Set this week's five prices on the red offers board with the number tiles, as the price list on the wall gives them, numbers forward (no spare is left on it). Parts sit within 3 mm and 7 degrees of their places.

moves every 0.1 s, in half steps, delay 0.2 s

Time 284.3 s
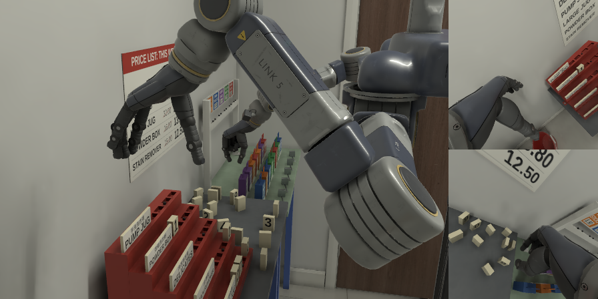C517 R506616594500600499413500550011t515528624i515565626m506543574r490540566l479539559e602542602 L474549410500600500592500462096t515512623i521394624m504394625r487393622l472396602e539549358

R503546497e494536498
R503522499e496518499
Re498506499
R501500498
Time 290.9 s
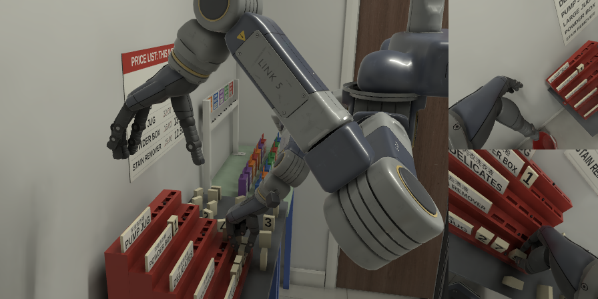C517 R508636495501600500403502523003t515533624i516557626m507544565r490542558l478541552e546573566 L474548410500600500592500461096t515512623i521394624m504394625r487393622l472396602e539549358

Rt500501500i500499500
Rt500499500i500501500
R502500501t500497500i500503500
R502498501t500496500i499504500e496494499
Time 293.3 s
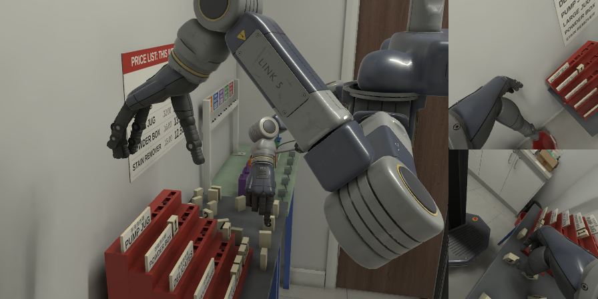C517 R525630522500600500492500400011t515528625i515565625m506544574r490540566l479539559e583563596 L474548410500600500592500461096t515512623i521394624m504394625r487393622l472396602e539549358

hold
hold
R502506501
R500516500
R498526499
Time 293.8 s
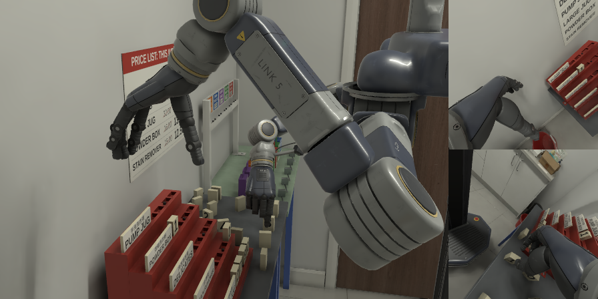C517 R525630522500600500492500400011t515528625i515565625m506544574r490540566l479539559e583564596 L474549410500600500592500462096t515512623i521394624m504394625r487393622l472396602e539549358

R500530500
R502528501
R502522501t500505500i500497500
R502516501t500506499i500496500
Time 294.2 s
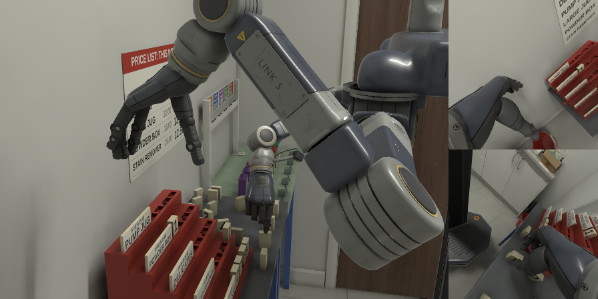C517 R525636522500600500492500400011t515528625i515565625m506544574r490540566l479539559e582567595 L474549410500600500592500462096t515512623i521394624m504394625r487393622l472396602e539549358

R502510501t500506499
Rt500505500i500496500
Ri500496500
Rt500499500i500499500
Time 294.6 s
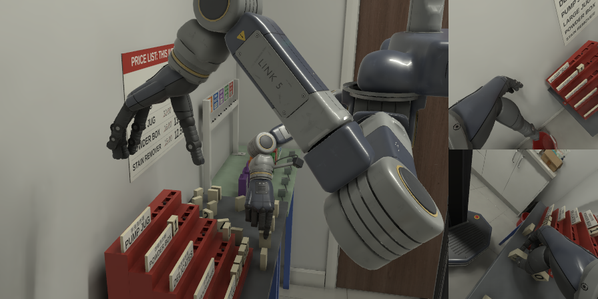C517 R525640522500600500492500400005t515533624i516562625m506544574r490540566l479539559e582569594 L474548410500600500592500462096t515512623i521394624m504394625r487393622l472396602e539549358

R502494501t500503499i500496499m500500499
R503482499t501506498i501494498m500500497r500500497l501500497e496486505
R501464496500504500500t501507498e495476507
R491438484499522497500t501508498i501493498m500500497e494464510
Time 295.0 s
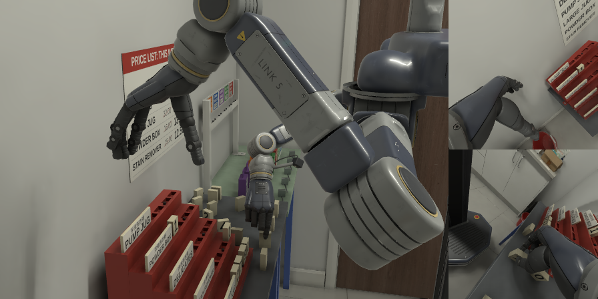C517 R525639522500600500492500400004t515534624i515561626m506544574r490540566l479539559e582569594 L474548410500600500592500462096t515512623i521394624m504394625r487393622l472396602e539549358

R479418468499542497500m500500497r499500497l500500498
R469432455499554497500m500500497l500500498
R464456449497560497500m500500497r500500497l500500498
R462468444497560497500m500500497r500501497l500501498e452482485
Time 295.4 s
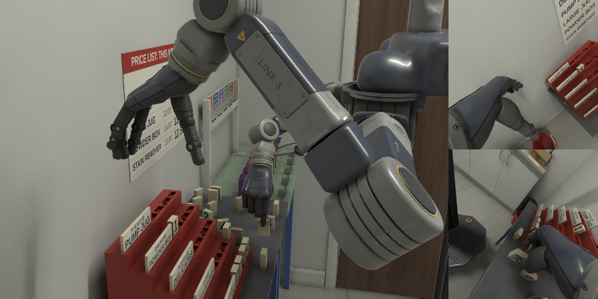C517 R521625517501600500471500404002t515535624i516560625m506544570r490540562l479539556e579559596 L474548410500600500592500462096t515512623i521394624m504394625r487393622l472396602e539549358

R459476440497562497500e453532472
R455486435494566498500m500500497l500501498e459592453
R452494431494570500500e460626428
R449498430494576500500r500501499l500501499e456636396
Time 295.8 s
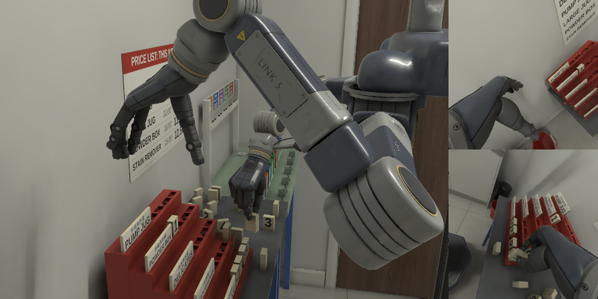C517 R512619504503600496431500427002t515535624i516560625m506544567r490541559l478540554e568566589 L474549410500600500592500462096t515512623i521394624m504394625r487393622l472396602e539549358

R443500423494586498500e438612369
R442502419494592498500e423566359
R451504429496584500500e430534368
R464508445497568503500e448514393
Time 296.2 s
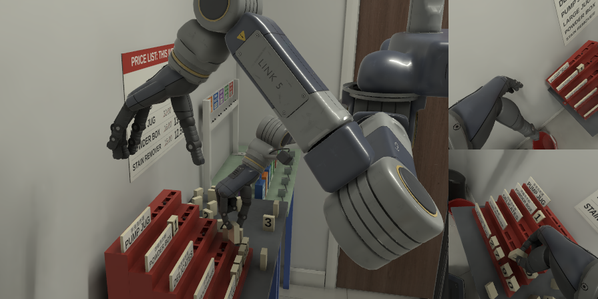C517 R500618486501599490402499479002t515535624i516560625m506544565r490542558l478541552e555588563 L474548410500600500592500462096t515512623i521394624m504394625r487393622l472396602e539548358

R482518469499542502500
R496524490499518502500
R502518501
R501506503500502500500
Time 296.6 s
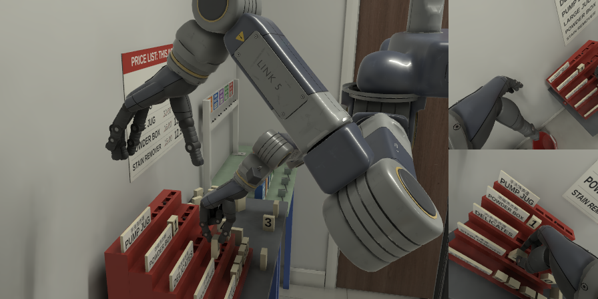C517 R492620476496599489402498520002t515535624i516560625m506544565r490542558l478541552e548590548 L474549410500600500592500462096t515512623i521394624m504394625r487393622l472396602e539548358

hold
R503498499
hold
R504498501
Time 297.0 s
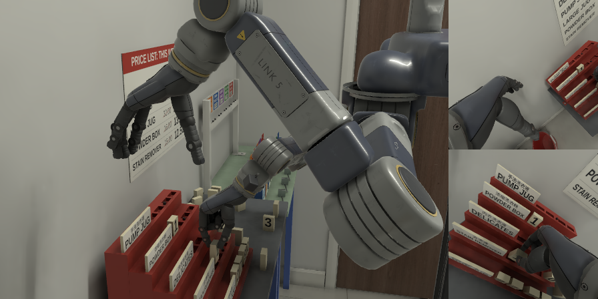C517 R492622476495599488403498523002t515535624i516560625m506544565r490542558l478541552e549591547 L474548410500600500592500461096t515512623i521394624m504394625r487393622l472396602e539548358

hold
hold
hold
R501504498
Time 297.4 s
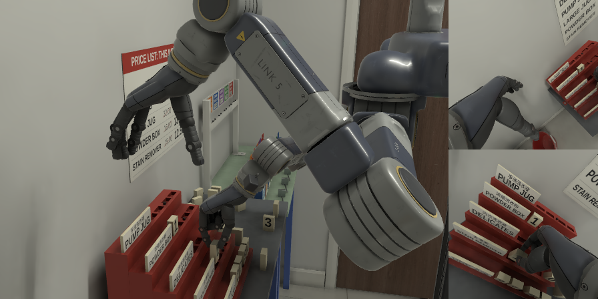C517 R492622476495599488403498523002t515535624i516560625m506544565r490542558l478541552e549591547 L474549410500600500592500462096t515512623i521394624m504394625r487393622l472396602e539549358

R499508497499500497500
R501508498
R502508501
R503508503
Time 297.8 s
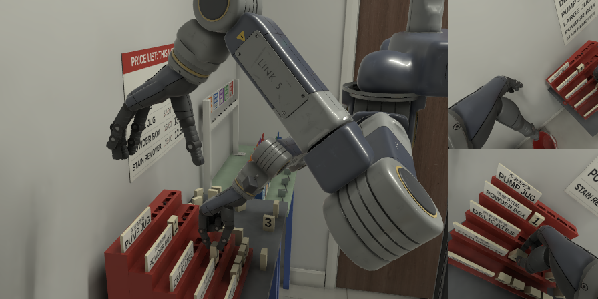C517 R492623475496599488403499523002t515535624i516560625m506544565r490542558l478541552e549591547 L474549410500600500592500462096t515512623i521394624m504394625r487393622l472396602e539549358

R504504506
R504502501504500500500
R501504496512500498500
R499506491517500496500
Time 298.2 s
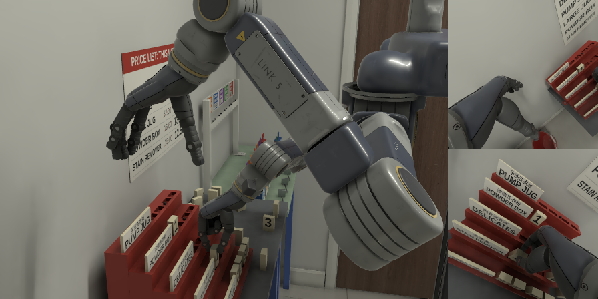C517 R492625476496599488403499523002t515535624i516560625m506544565r490542558l478541552e550592547 L474549410500600500592500462096t515512623i521394624m504394625r487393622l472396602e539549358

R499506491514500497500
R501506496509500499500
R504506500504500500500
R504502501
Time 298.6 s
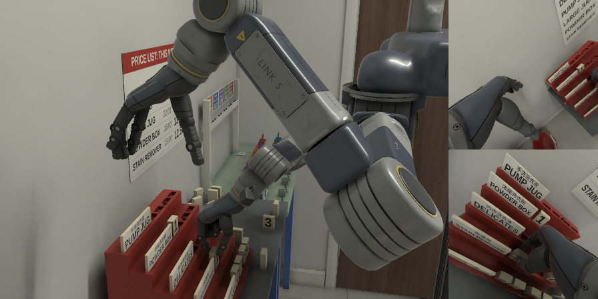C517 R492627474499600498403499523002t515535624i516560625m506544565r490542558l478541552e546590543 L474549410500600500592500462096t515512623i521394624m504394625r487393622l472396602e539549358

hold
hold
hold
hold
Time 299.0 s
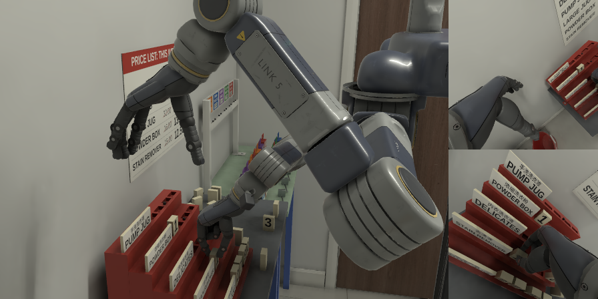C517 R492627474499600500403499523002t515535624i516560625m506544565r490542558l478541552e546589542 L474548410500600500592500461096t515512623i521394624m504394625r487393622l472396602e539548358

Rt500505499i501495499
R502502501t500501500i500499500
R502500501t500499500i500501500
Rt500498500i499502500
R504498501t500497500i499504500
R504494501t500496500
R502484501t500496500m500500502r500500501l500499501
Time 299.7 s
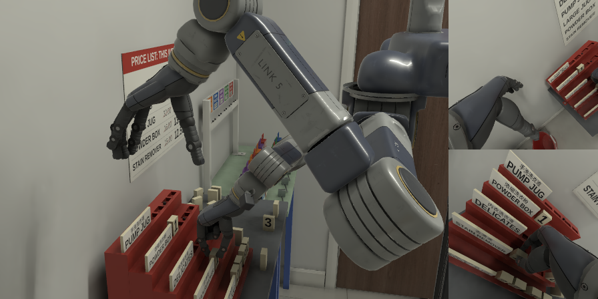C517 R492627474499600500403499523005t515533625i515562626m506544565r490542558l478541552e546589542 L474549410500600500592500462096t515512623i521394624m504394625r487393622l472396602e539549358

R502470505500498500500m500501503r500498503l501498503
R502448522501492498500m500500504r500497504l500499502e489476522
R499430545503488497500m500501504r500499505l500500502e490468541
R495438576504478495500m500501504r500500504l500500502e506476565
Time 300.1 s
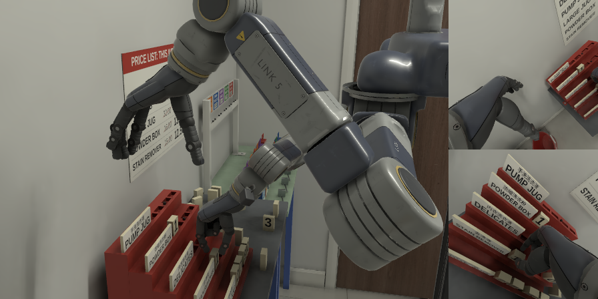C517 R492624475499600500402499522010t515530625i515565626m506544566r490541559l478540553e545588542 L474549410500600500592500462096t515512623i521394624m504394625r487393622l472396602e539548358

R495460599507468494500m500500502r500501503e528484587
R494480616509460493500m500500502r500500502l500500502e545488596
R494492623512454492500m500500502r500500502l500500502e556488596
R493498624512450492500m500500502e562486587
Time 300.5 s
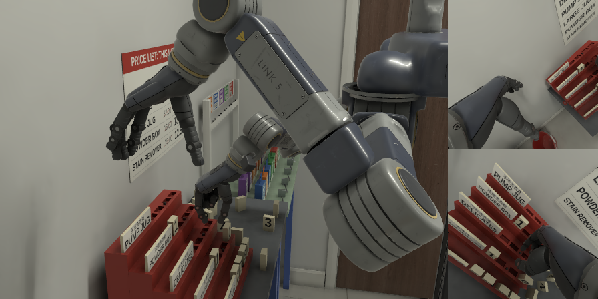C517 R490611493502600505400502502011t515529625i515565626m506545571r490540564l478540556e550583562 L474548410500600500592500462096t515512623i521394624m504394625r487393622l472396602e539548358

R493500624514448493500l501499502e562480577
R495500625515448495500m500499501l501500501e558478564
R496500623517450496500m500499501l501500501e557478557
R495502621514454497500l500500501e549478545
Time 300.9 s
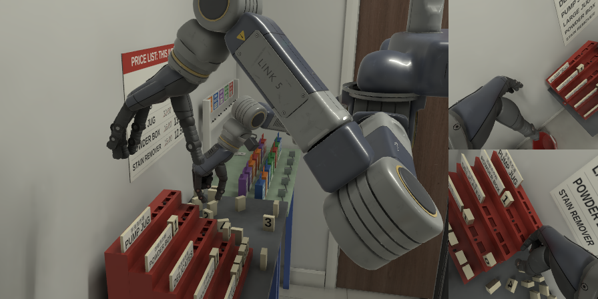C517 R488611521504599516407510465011t515529625i515565626m506545573r490540566l479539559e563579580 L474548410500600500592500462096t515512623i521394624m504394625r487393622l472396602e539549358

R495506614511458500500m500500501
R497526594510468502500m500500501
R500548569508478501500
R501568539504486500500
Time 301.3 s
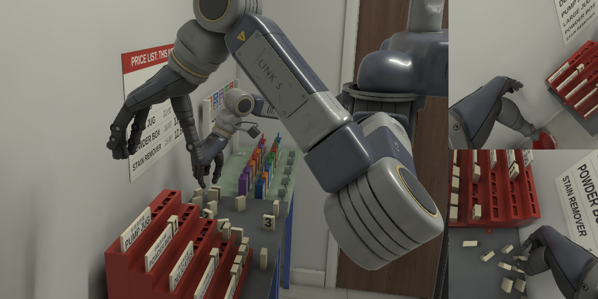C517 R486612545499597525421515440010t515529625i515565626m506544573r490540566l479539560e571576586 L474549410500600500592500462096t515512623i521394624m504394625r487393622l472396602e539549358

R500576515
R502560505e508522490
R504538501e504510495
R503518499
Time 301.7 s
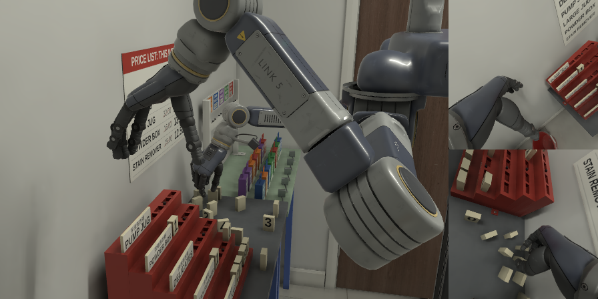C517 R486626555496596528429517432010t515529625i515565626m506544574r490540566l479539560e576581586 L474548410500600500592500462096t515512623i521394624m504394625r487393622l472396602e539549358

hold
hold
hold
R500506500
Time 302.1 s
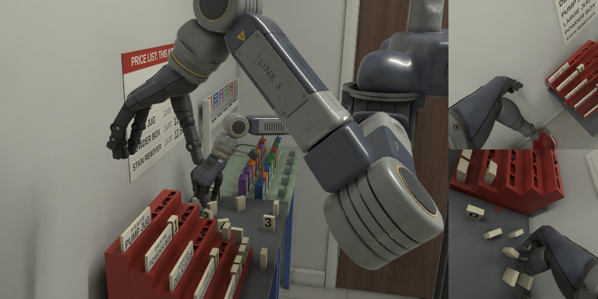C517 R486631555496596529428517432010t515529625i515565626m506544574r490540566l479539560e577583585 L474548410500600500592500462096t515512623i521394624m504394625r487393622l472396602e539549358

R498516499
R500524500
R502528501
R504528501
R502524501t500505500i501494500
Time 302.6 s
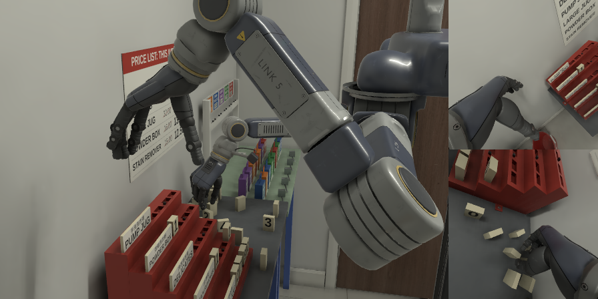C517 R485634555496596529428517432010t515529625i515565626m506544574r490540566l479539560e577584584 L474549410500600500592500462096t515512623i521394624m504394625r487393622l472396602e539549358

R503516499t500506500
R503508499i501493500
R502504501t500505500i501493500
Rt501504498i501495498l500500499
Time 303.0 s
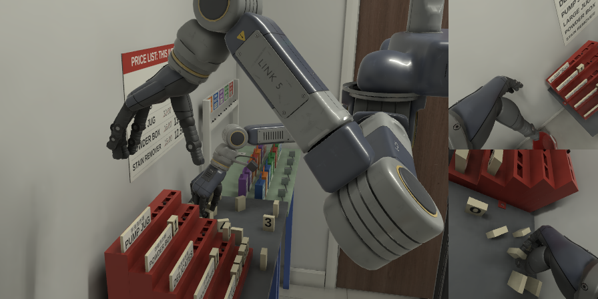C517 R485640555496596529428517432005t515532625i516561626m506544574r490540566l479539560e578586583 L474548410500600500592500462096t515512623i521394624m504394625r487393622l472396602e539549358

R504498501t501508497i501492497m500500497r500500497l500500497
R504496501l501500497
R502484501t501510498i501491498m500500497r500500497
R503466499500498500500m500500497r500500497l501501498
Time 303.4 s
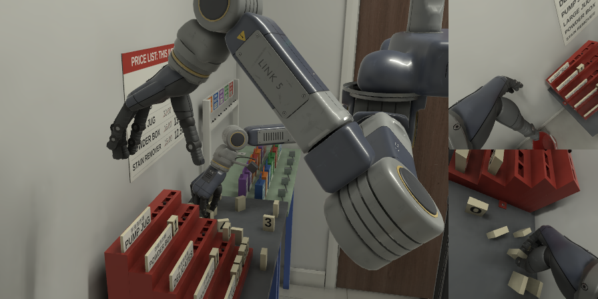C517 R485640555496596529428517432003t515534624i516559626m506544573r490540564l478539558e578587582 L474549410500600500592500462096t515512623i521394624m504394625r487393622l472396602e539549358

R507440488500486500500m500500497r500500497l500500498
R509418471497468501500e484462519
R514408443496442499500i502490497m500500497r500501497l500500498e468452515
R517410414494418498500e447452502
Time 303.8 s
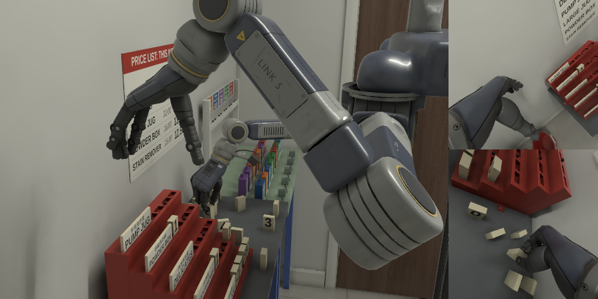C517 R486633554495596528432517429002t515535625i516559626m507544570r490540561l479540556e577584584 L474549410500600500592500462096t515512623i521394624m504394625r487393622l472396602e539549358

R518428391493404495500
R516452379494396493500m500500497r499501499l500501499
R517476373494394493500
R517492373495396491500e400472423
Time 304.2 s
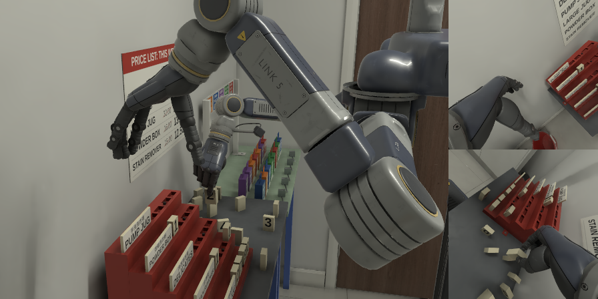C517 R488615536483597518481515403002t515535625i516559626m507544567r491541559l479540554e567574585 L474548410500600500592500462096t515512623i521394624m504394625r487393622l472396602e539549358

R516498375497396492500r500501499l500501499e398464405
R515498377499396493500e403462383
R515502388500400494500e417466369
R512508406500410494500e438468369
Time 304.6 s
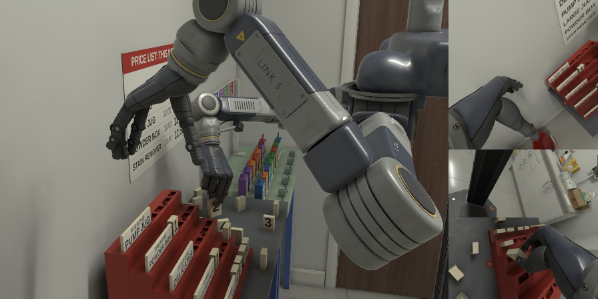C517 R492611504482598498566511426002t515535625i516559626m507544564r490542558l478541553e540566561 L474549410500600500592500462096t515512623i521394624m504394625r487393622l472396602e539549358

R510528437501436496500
R508546464501464498500
R505548487500484500500
R503536499
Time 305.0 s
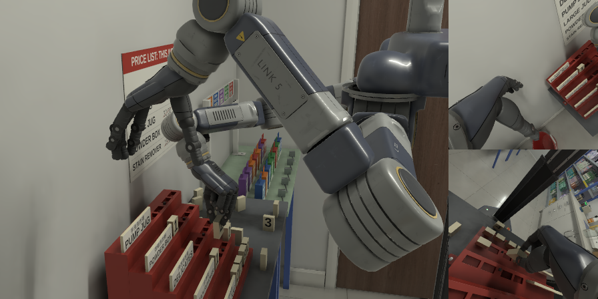C517 R494615486489599491596507471002t515535625i516559626m507544564r490542557l478542552e532562542 L474549410500600500592500462096t515512623i521394624m504394625r487393622l472396602e539549358

R504520501
hold
R502498501
hold
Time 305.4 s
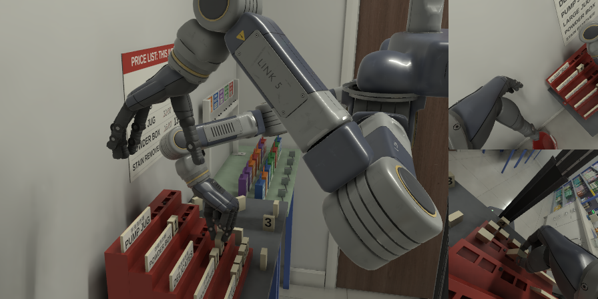C517 R495623484491599490597507478002t515535625i516559626m507544564r490542557l478542552e532565537 L474548410500600500592500461096t515512623i521394624m504394625r487393622l472396602e539548358

hold
hold
R502500501
R499500497
R497502497500502500500
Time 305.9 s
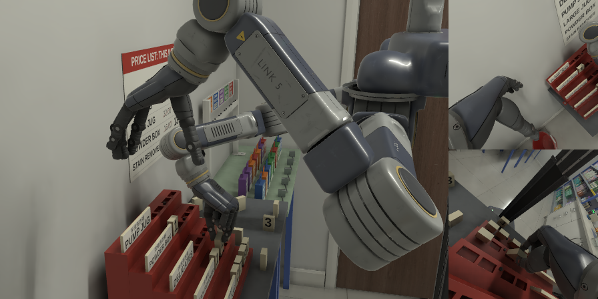C517 R494623484490599490597507478002t515535625i516559626m507544564r490542557l478542552e532565537 L474549410500600500592500462096t515512623i521394624m504394625r487393622l472396602e539549358

R500504500
R502506501
R504508501
R504508500
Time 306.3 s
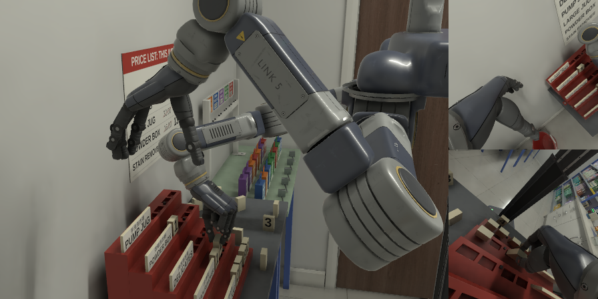C517 R493624483490599490597507477002t515535625i516559626m507544564r490542557l478542552e531565536 L474549410500600500592500462096t515512623i521394624m504394625r487393622l472396602e539549358

R503504497
R503502499495500502500
R504504506488500504500
R504506512481500503500
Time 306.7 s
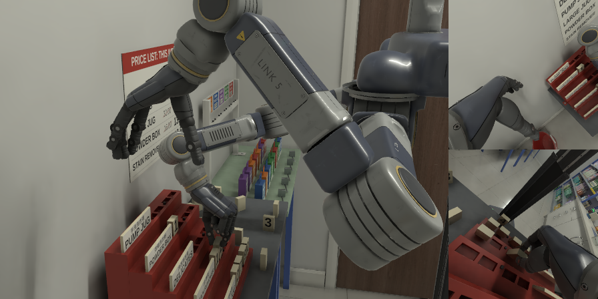C517 R494625483490599490597507477002t515535625i516559626m507544564r490542557l478542552e532565535 L474549410500600500592500461096t515512623i521394624m504394625r487393622l472396602e539548358

R504506510486500503500
R504508506492500503500
R503506503
hold
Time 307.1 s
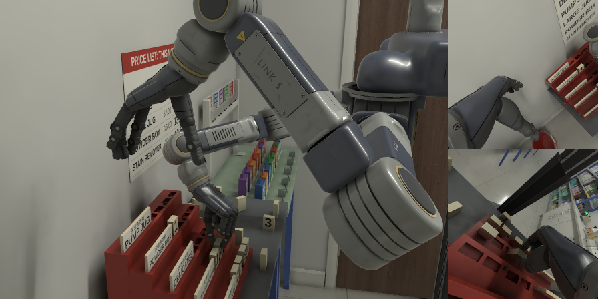C517 R494627484488597479597507477002t515535625i516559626m507544564r490542557l478542552e534569542 L474548410500600500592500461096t515512623i521394624m504394625r487393622l472396602e539548358

hold
hold
Rt502507498i501491497
R502500501t500503499i500496499
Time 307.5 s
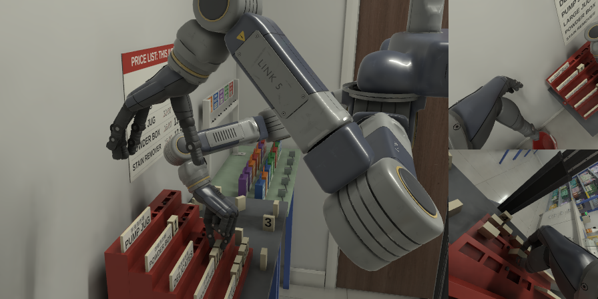C517 R494628484487597479597507477002t515535625i516559626m507544564r490542557l478542552e534569542 L474549410500600500592500462096t515512623i521394624m504394625r487393622l472396602e539549358

Rt500499500i500501500
R504498500t500498500i500502500
R504496501t500497500i500503500
R502494501t500496500i500504500
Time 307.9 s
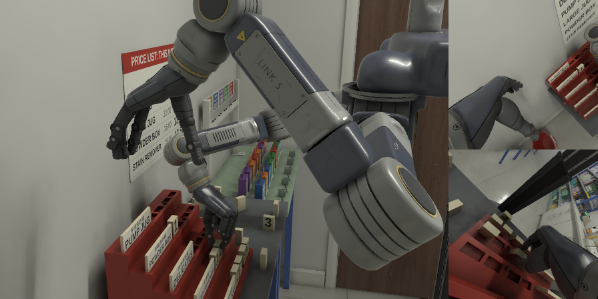C517 R494628484487597479597507477005t515533625i516561627m507544564r490542557l478542552e534569542 L474549410500600500592500461096t515512623i521394624m504394625r487393622l472396602e539549358

R502484501t500495500i499506500m500499503r500499502l500499502
R504472501t500498499i499504499m500499505r500499504l501498505e496484505
R503448510500504500500i499501499e495472517
R498430521498510499500l500500503
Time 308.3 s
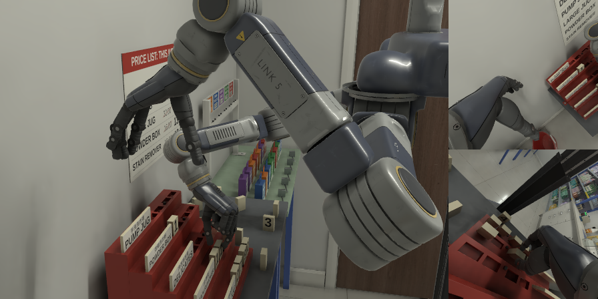C517 R494624484487597479597508477011t515528625i515566626m507543567r490541559l478541554e534568543 L474549410500600500592500462096t515512623i521394624m504394625r487393622l472396602e539548358

R492440546499522497500m500500502r500500502l500500502
R486460572499536497500m500500502r500500502l500499502
R478478597499550497500m500500502l501499502
R476492613497562497500m500500502r500500502
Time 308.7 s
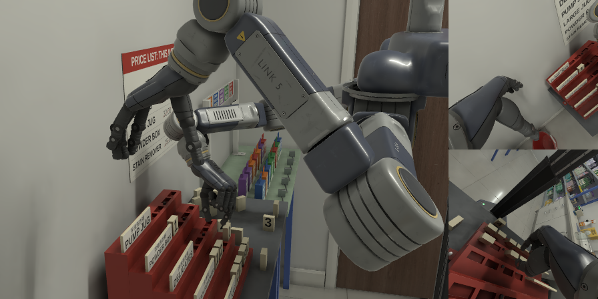C517 R492613491486597480593506465011t515529624i515566626m507543570r490541562l478540558e534564549 L474549410500600500592500462096t515512623i521394624m504394625r487393622l472396602e539548358

R476500620497566497500m500500502r500500502e550512578
R474500619497566497500m499500502r500500502l500500501e551506570
R474500617497564497500m499500502e550508559
R475506611496560499500m500501502r500499501e546510547
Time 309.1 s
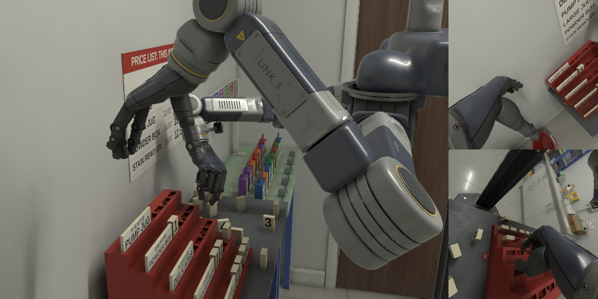C517 R485611520480597487562503422010t515529624i515566626m507543572r490541565l479539559e546567570 L474548410500600500592500461096t515512623i521394624m504394625r487393622l472396602e539549358

R479524589498548499500
R486546566498534499500m500501501
R493566538499520502500
R500574517499508502500
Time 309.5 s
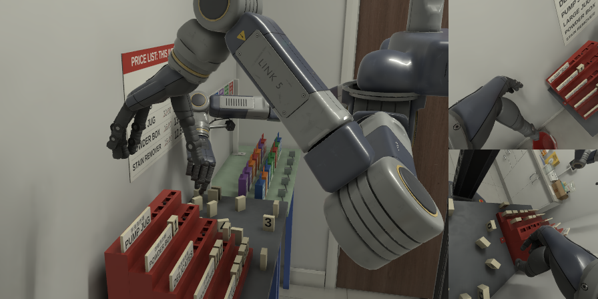C517 R480615539478597493532500405011t515529624i515566626m507543574r490540566l478539560e553569577 L474548410500600500592500462096t515512623i521394624m504394625r487393622l472396602e539549358

R503560503500502500500
R503538499
R502516501
hold
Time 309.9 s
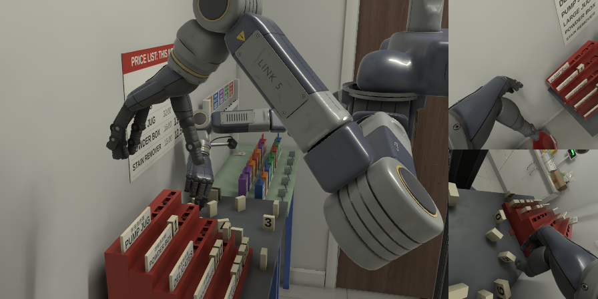C517 R479629542477597493525499403011t515529624i515565626m506544574r490540566l479539560e556575575 L474549410500600500592500462096t515512623i521394624m504394625r487393622l472396602e539549358

hold
R501508498
R501518498
R501526498e496502494
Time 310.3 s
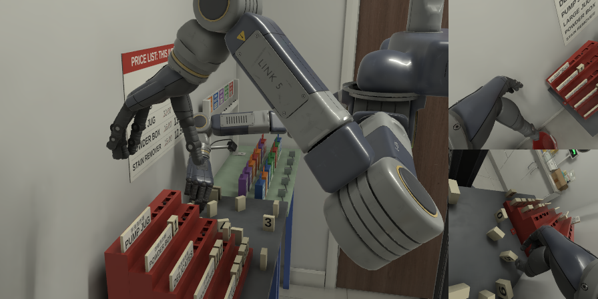C517 R479631542477597494526500403011t515529624i515565626m506544574r490540566l479539560e556576575 L474548410500600500592500462096t515512623i521394624m504394625r487393622l472396602e539549358

R502528501
R502526501
R504522501t500503501i501495500
R502514501i501494500
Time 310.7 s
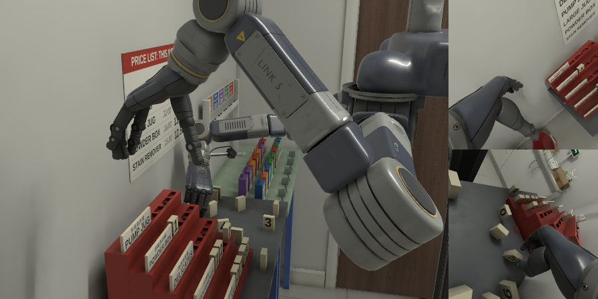C517 R478637542477597494526500403011t515529624i515565626m506544574r490540566l479539560e555577573 L474549410500600500592500462096t515512623i521394624m504394625r487393622l472396602e539549358

R502508501t500504500
R502504501t500505500i500494500
Rt500505500i500495500
Rt500501500i500498500
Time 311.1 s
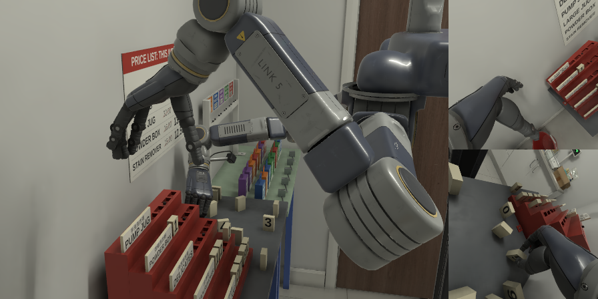C517 R478640542477597494526500403005t515532625i516560626m506544574r490540566l479539560e555578572 L474548410500600500592500462096t515512623i521394624m504394625r487393622l472396602e539549358

R504494501500502500500t501505498i501495498m500500499r500500499l500500499
R504484501500514500500t501507497i502492497m500500497r500500497l501500497
R503470499500530500500i501493497
R507446494499554497500t500509498i501491498m500500497r500500497e551506540
